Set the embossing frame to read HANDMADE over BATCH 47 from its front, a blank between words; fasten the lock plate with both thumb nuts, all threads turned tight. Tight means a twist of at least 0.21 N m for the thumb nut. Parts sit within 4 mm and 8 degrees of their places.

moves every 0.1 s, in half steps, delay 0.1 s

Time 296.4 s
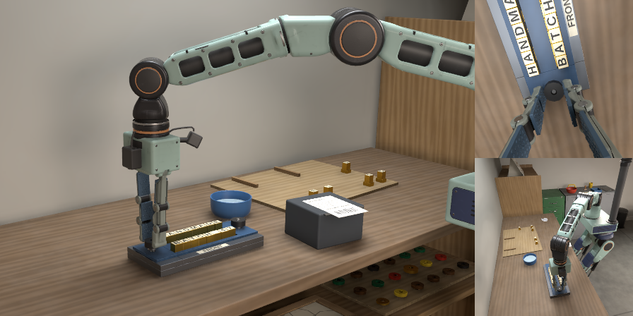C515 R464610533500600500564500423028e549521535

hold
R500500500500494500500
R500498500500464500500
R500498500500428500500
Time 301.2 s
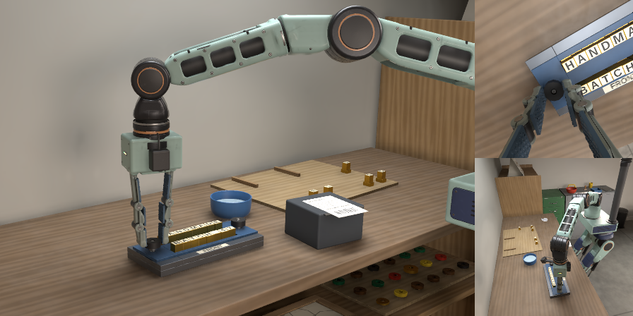C515 R464610533500600500595500532028e549521540

R500498500500618500500
R500498500500616500500
R500498500500608500500
R500498500500588500500
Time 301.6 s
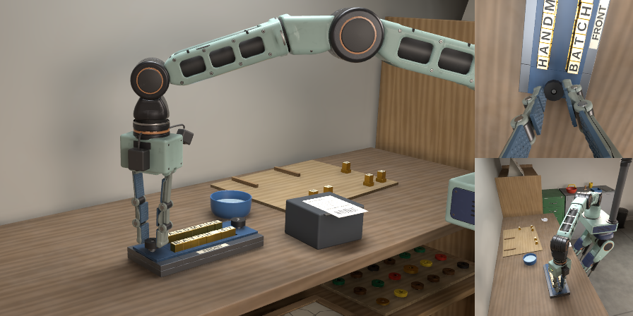C515 R464610533500600500585500448028e549521537

R500498500500552500500
R500498500500518500500
hold
hold
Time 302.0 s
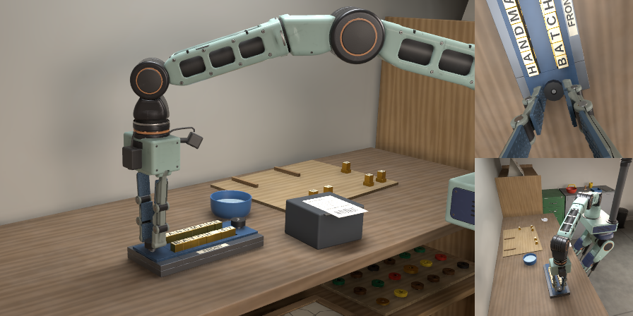C515 R464610533500600500564500423028e550521536

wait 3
R500496500
hold
hold
R500496500500500500510
R500496500500500500506
hold
hold
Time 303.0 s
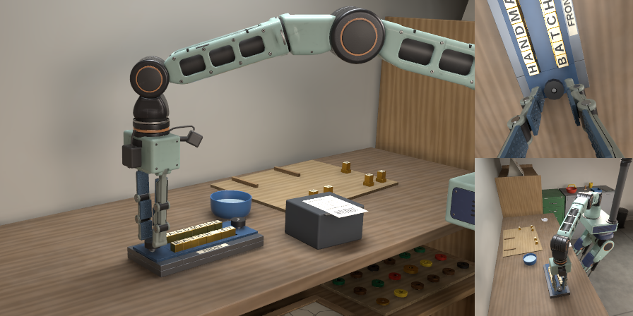C515 R464609533500600500564500423034e550521536

R500502500501480498500
R502498501501444498500
R500496500500412500500
R500498500500392500500
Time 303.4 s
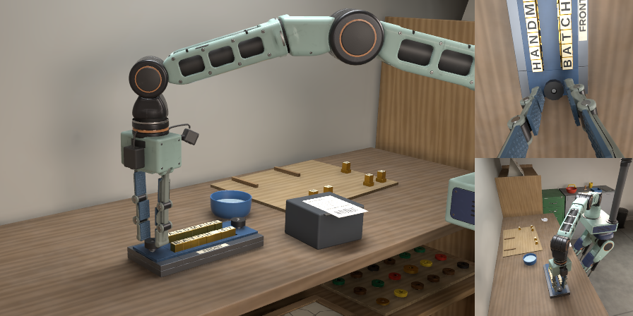C515 R464609533501600500577500436034e549521536

R500500500500384500500
R500500500498382499500
R500500500498384499500
R501502503500382500500
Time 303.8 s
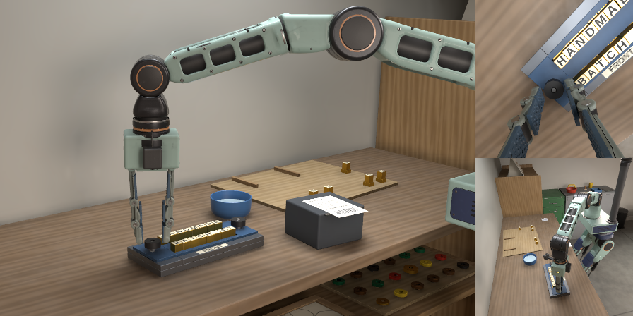C515 R464609533500600500597500526034e549521539

R500500500500380500500
R500498500500382500500
R500502500501380498500
R500500500500382500500
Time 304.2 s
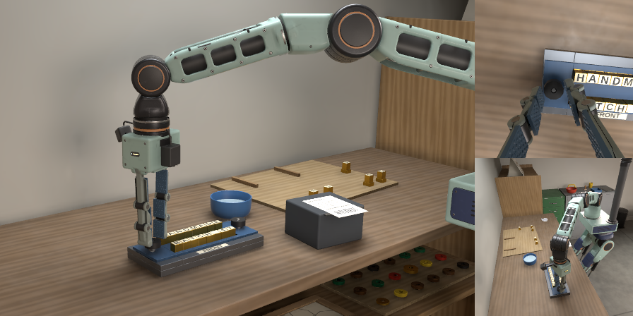C515 R464609533500600500539500592034e549521541

R501500498500380500500
R500498500500380500500
R500502500499380497500
R500502500499382497500
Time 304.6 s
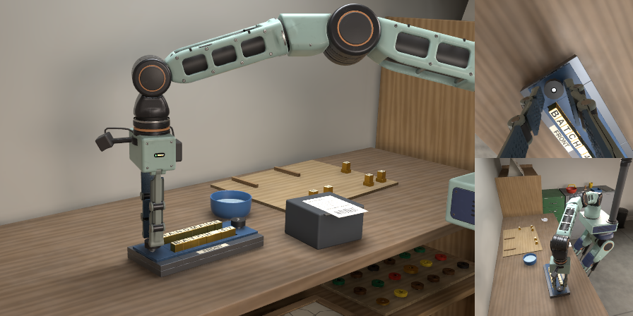C515 R464609533500600500452500588034e549522544

R500500500500382500500
R502500501499382502500e501500521
R500500500500380500500
R500500500500384500500
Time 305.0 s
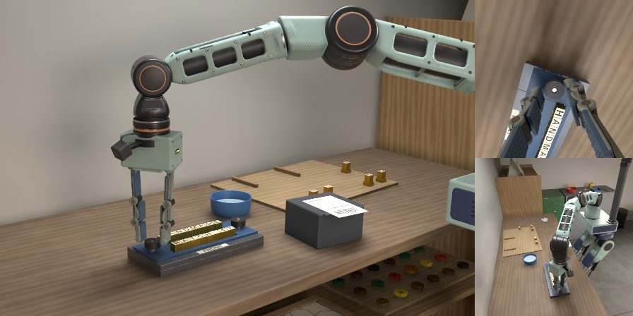C515 R464609533500600500401500517034e549523546

R501502498500390500500
R500502500500400500500
R500504500500428500485
R500502500500466500500
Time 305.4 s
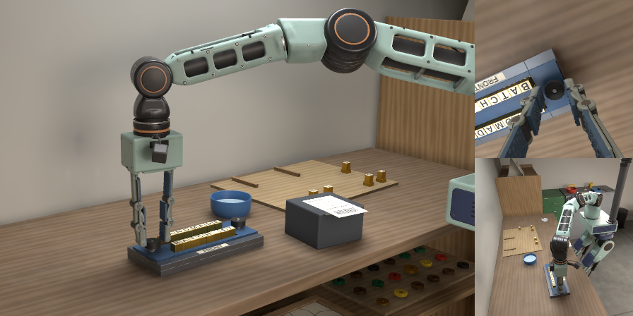C515 R464609533500600500414500448034e549525548

hold
hold
hold
hold
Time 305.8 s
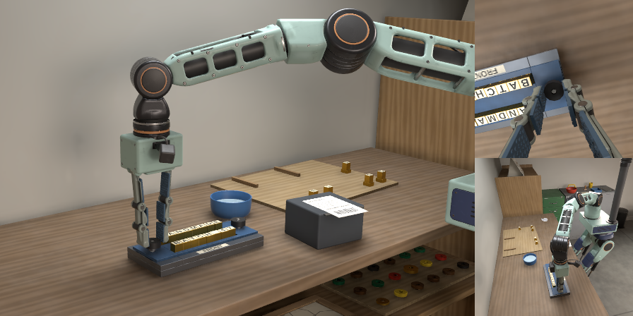C515 R464609533500600500423500436028e549525549

R502500501500520500500
R502500501500556500500
R502500501500588500500
R502500501500608500500
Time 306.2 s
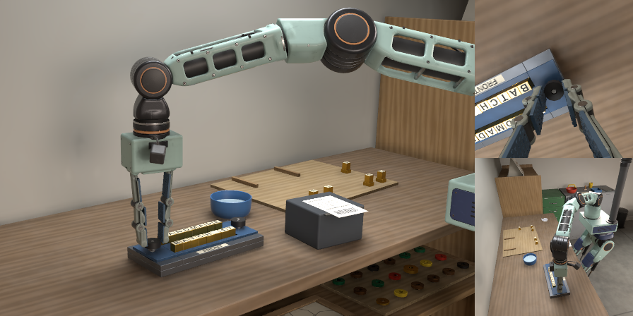C515 R464609533500600500409500459028e549524548

R502500501500618500500
R502500501500620500500
R502500501500620500500
R502500501501620498500
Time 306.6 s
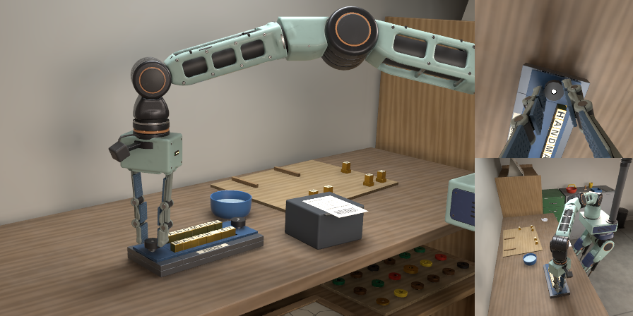C515 R464610533500600500410500544028e549523546

R502500501501618498500
R502500501502620501500
R502500501502620501500e499494497
R502500501501618498500
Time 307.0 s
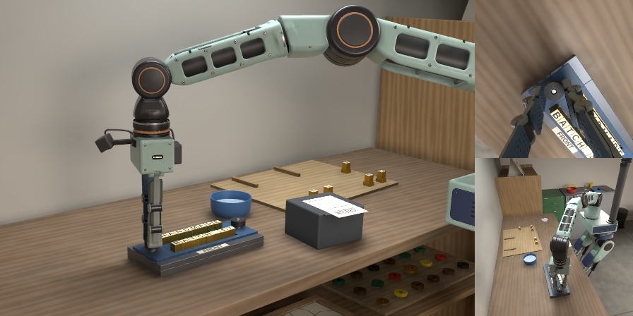C515 R464610533500600500478500598028e549522543

R502500501501620498500
R502500501500620500500
R502500501502620501500
R500500500503620499500
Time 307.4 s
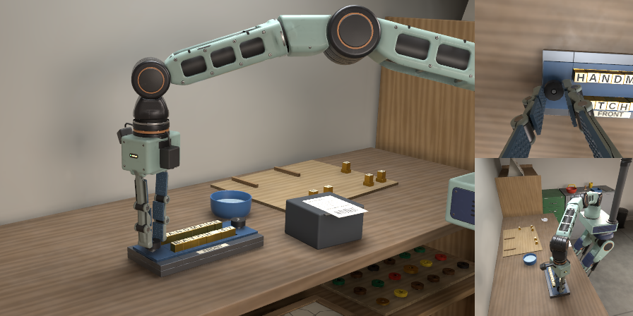C515 R464610533500600500563500578028e549522542

R500498500500618500500
R500498500500620500500
R500498500500618500500
R500498500502618501500
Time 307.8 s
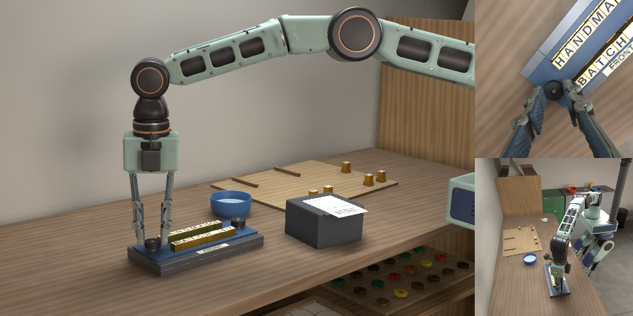C515 R464610533500600500600500499028e549521539

R500498500502612501500
R500498500500600500500
R500498500500572500500
R500498500500532500500
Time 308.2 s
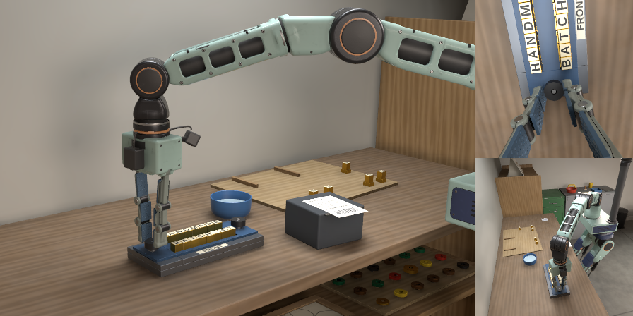C515 R464610533500600500570500428028e549521536

hold
hold
R500498500500500500510
R500498500500500500506
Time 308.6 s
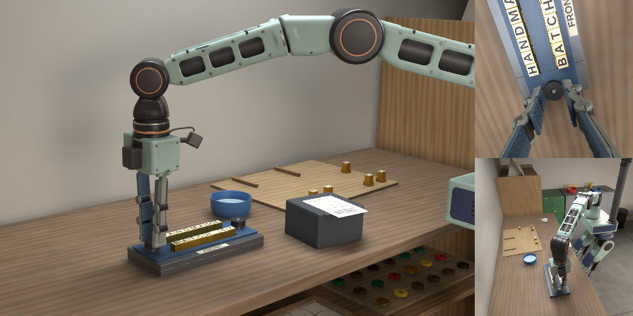C515 R464610533500600500564500423028e549521536

hold
hold
R500502500500494500500
R500498500500464500500
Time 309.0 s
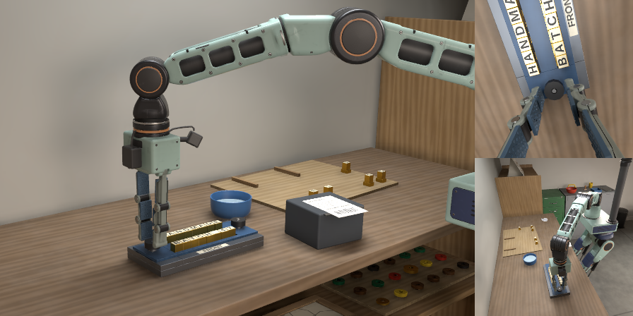C515 R464610533500600500564500423034e549521536

R500496500500428500500
R500496500500400500500
R502500501501388498500
R500500500500384500500
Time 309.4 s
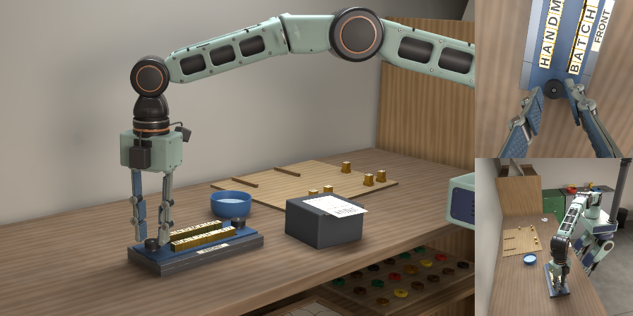C515 R464609533500600500596500472034e549521537

R500500500500382500500
R500500500500382500500
R500502500500380500500
R500502500501380498500
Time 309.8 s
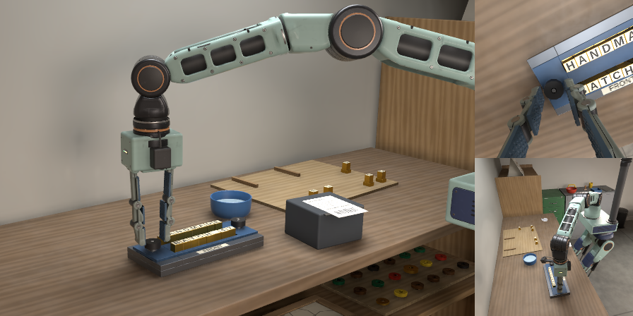C515 R464609533500600500582500557034e549521540

R502500501501380498500
R500500500498382499500
R500498500498382499500
R500500500500380500500
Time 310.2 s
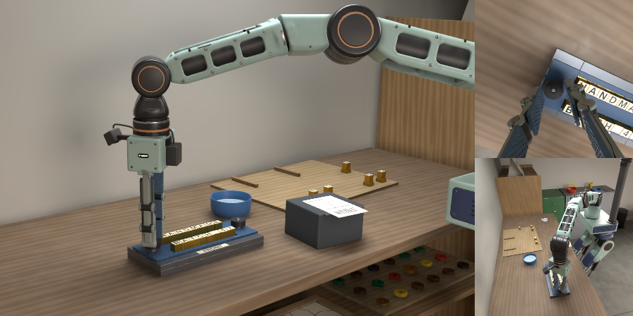C515 R464609533500600500507500600034e549522542

R500500500500382500500
R500500500500382500500
R500500500500382500500
R500500500500380500500
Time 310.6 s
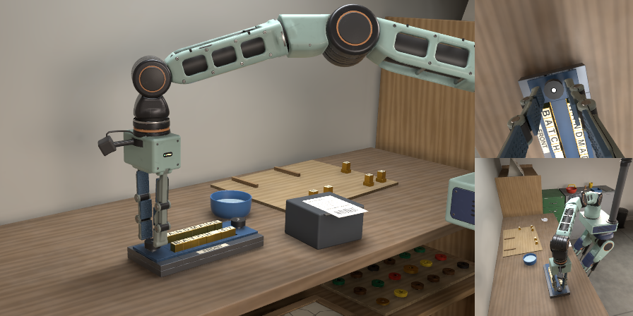C515 R464609533500600500434500575034e549522545

R500500500501382498500
R500502500501382498500
R500502500498382499500e499510515
R502504501498396499500
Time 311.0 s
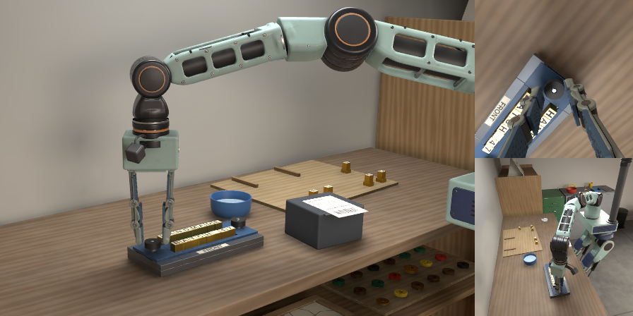C515 R464609533500600501401500484034e549524546

R500506500500410500484
R499504497500448500500
R500502500
hold
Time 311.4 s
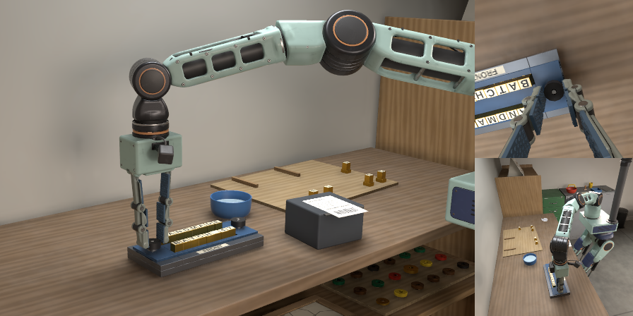C515 R464610533500600500423501436029e548525548

hold
R502500501500500500500
R502500501500506500500
R502500501500538500500
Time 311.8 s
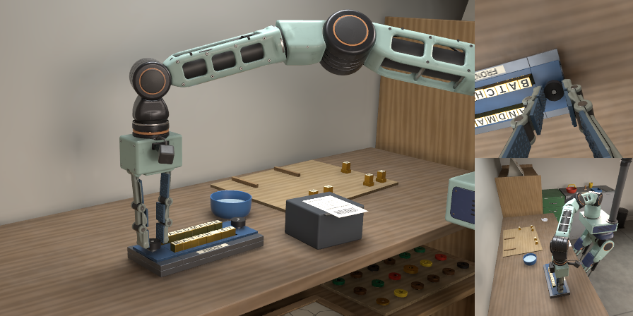C515 R464610533500600500423500436028e549525548

R502500501500574500500
R502500501500600500500
R502500501502614501500
R502500501502620501500
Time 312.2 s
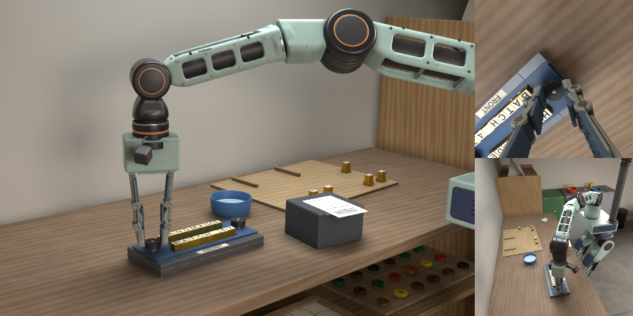C515 R464610533500600500402500478028e549525547

R502500501502620501500
R502500501502622501500
R502500501502620501500
R502500501502622501500e500496496
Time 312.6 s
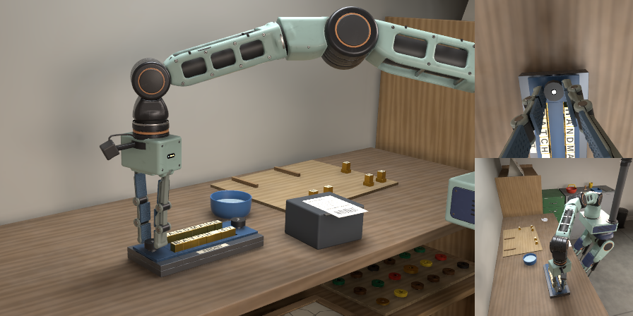C515 R464610533500600500429500571028e549523545

R502500501503622499500
R502500501503618499500
R502500501503622499500
R502500501503622499500
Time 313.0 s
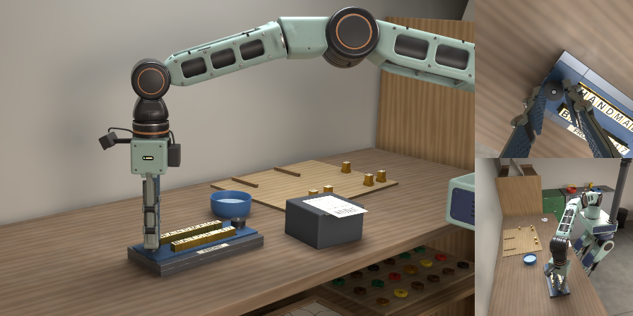C515 R464610533500600500500500600028e549523544

R502500501503620499500
R502500501503620499500
R502498501503620499500
R500498500501618498500
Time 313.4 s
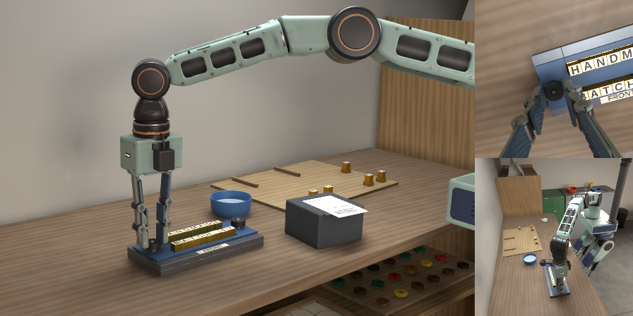C515 R464610533500600500579500561028e549522541

R500498500501618498500
R500498500501618498500
R500498500500618500500
R500498500500606500500
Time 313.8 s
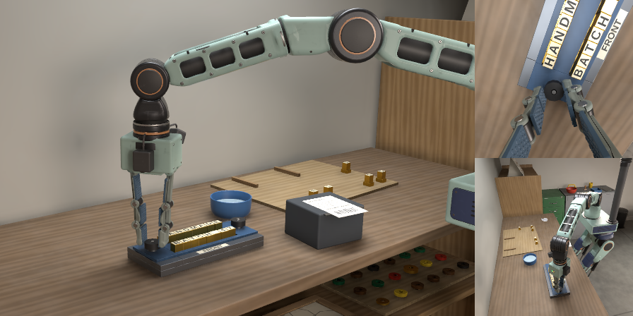C515 R464610533500600500594500466028e549521538

R500498500500588500500
R500498500500554500500
hold
hold
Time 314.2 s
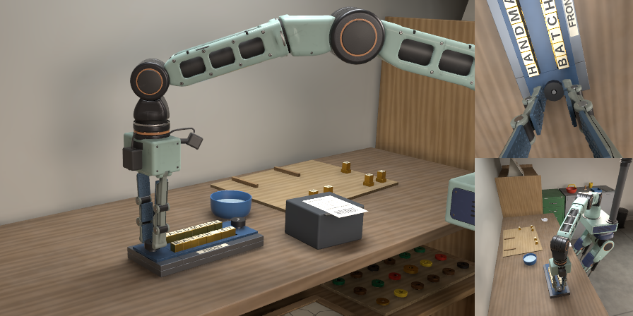C515 R464610533500600500564500423028e550521536

hold
R500498500500500500510
R500498500500500500506
hold
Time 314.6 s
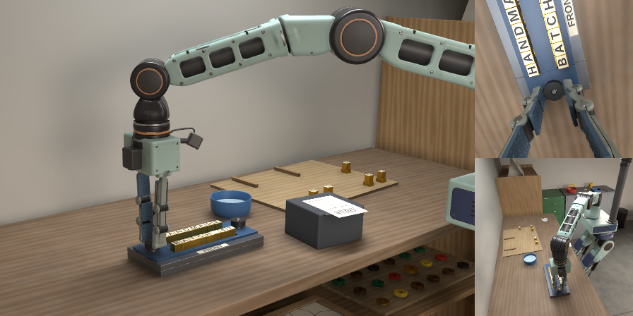C515 R464610533500600500564500423030e550521536

hold
R500500500501480498500
R500496500501444498500
R500494500500412500500
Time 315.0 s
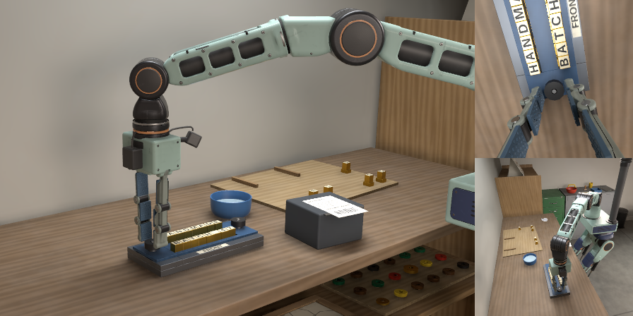C515 R464610533500600500572500431034e549522536

R500496500500394500500
R500498500500384500500
R500500500498382499500
R500500500498382499500
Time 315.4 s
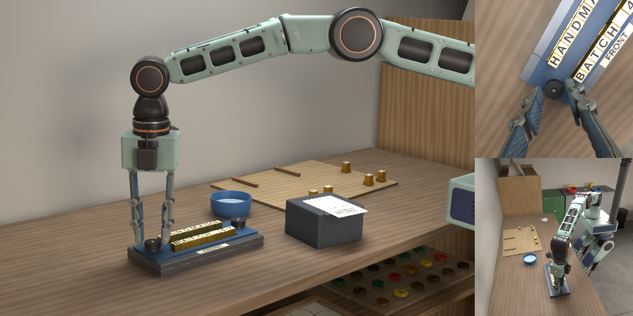C515 R464609533500600500600500505034e549521538

R500502500500382500500
R500502500500380500500
R500500500500380500500
R502500501500384500500
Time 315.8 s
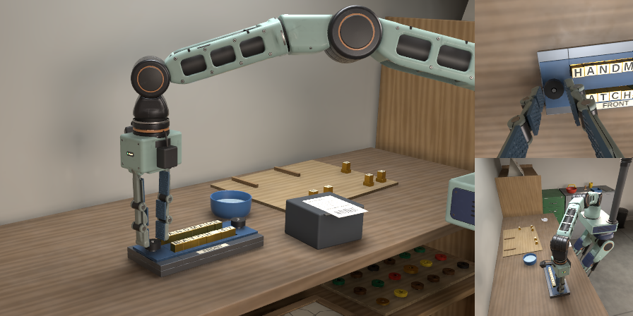C515 R464609533500600500559500581034e549521541

R500500500500380500500
R500500500500380500500
R500500500501380498500
R500500500501380498500
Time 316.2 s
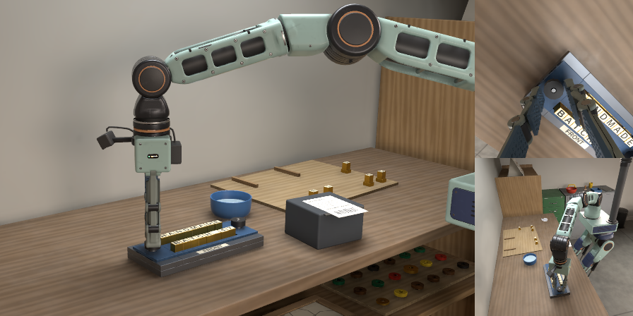C515 R464609533500600500473500596034e549522543

R501500498500382500500
R500500500498382499500
R500500500498380499500e498510517
R500502500500382500500
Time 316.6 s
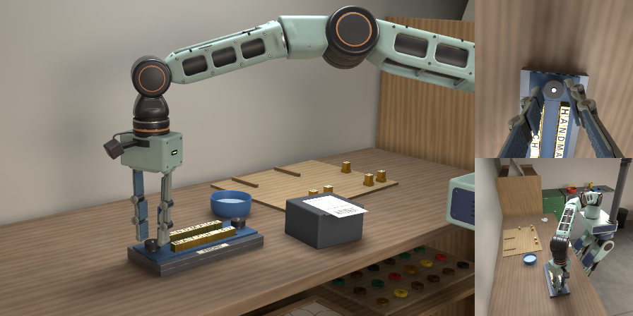C515 R464609533500600500413500549034e549523545

R502500501500380500500
R500502500500388500500
R498506499500402500500
R500506500500430500485
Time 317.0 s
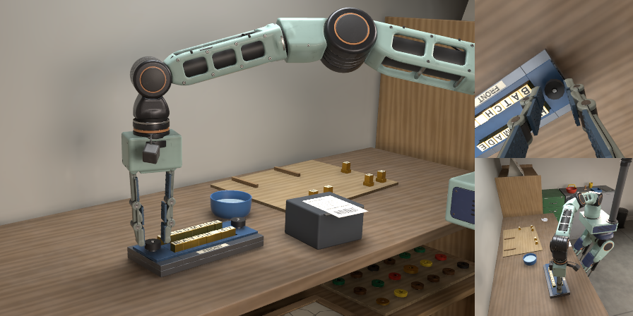C515 R464609533500600500407500464034e549524548

R500504500500466500500
hold
hold
R502500501
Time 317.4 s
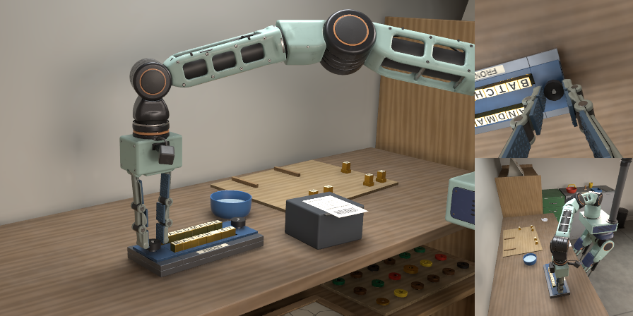C515 R464610533500600500423500436028e549525548

hold
R502500501500520500500
R502500501500556500500
R502500501500588500500
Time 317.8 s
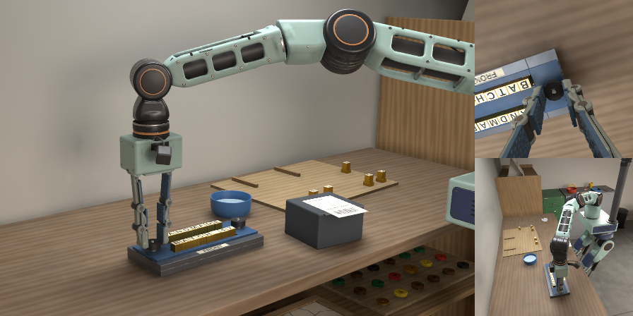C515 R464610533500600500416500446028e549525548

R502500501500608500500
R502500501500616500500
R502500501500620500500
R502500501502620501500
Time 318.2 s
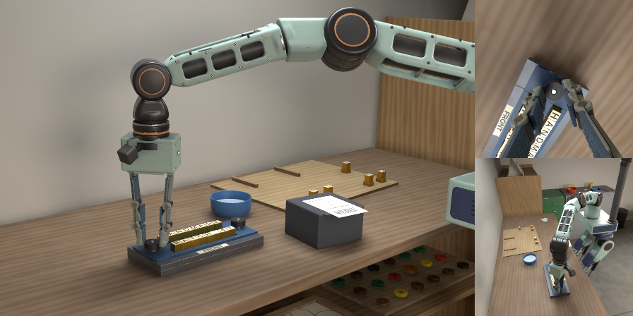C515 R464610533500600500401500512028e549524547

R502500501503622499500
R502500501503620499500e499502493
R502500501502618501500
R502500501502620501500
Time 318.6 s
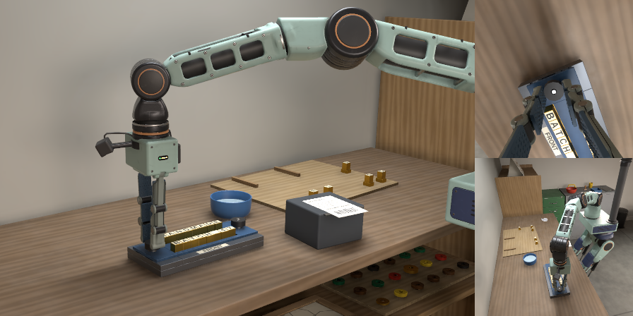C515 R464610533500600500447500585028e549523545

R502500501500622500500
R500500500500618500500
R500500500501618498500
R500500500501620498500
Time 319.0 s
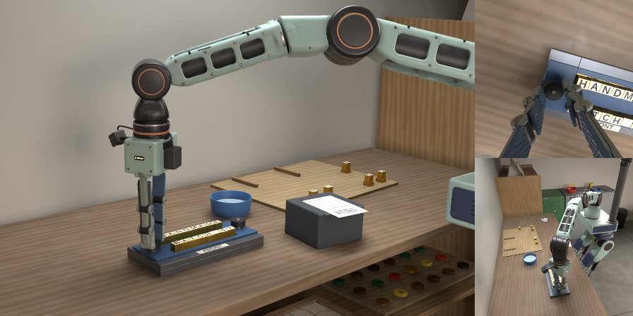C515 R464610533500600500544500590028e549522543

R500500500502618501500
R500500500502620501500
R500500500503618499500
R500500500500616500500
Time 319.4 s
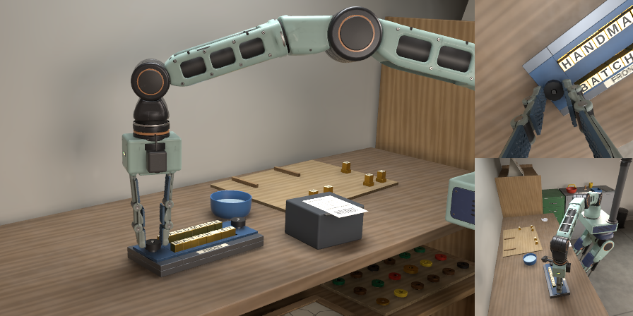C515 R464610533500600500598500521028e549521540

R500500500500618500500
R500500500500612500500
R500500500502600501500
R500500500500574500500
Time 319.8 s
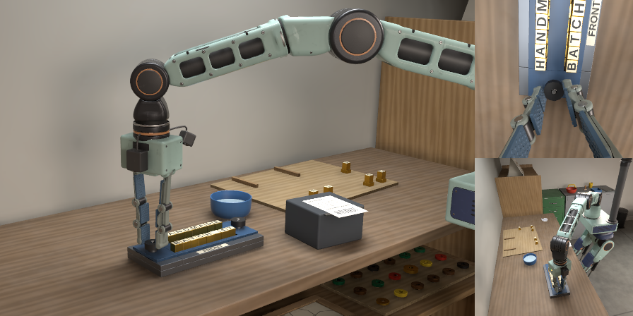C515 R464610533500600500580500440028e549521537

R500500500500532500500
hold
hold
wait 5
R500500500500500500510
